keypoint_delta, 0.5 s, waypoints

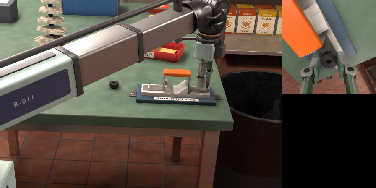R 207 603 1233, 0 100 0, 47 0 88, 28. Base. Camera 653, 2 46 89, 100 -4 0

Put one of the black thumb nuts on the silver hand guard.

R500501500503500548496500451 B500500500
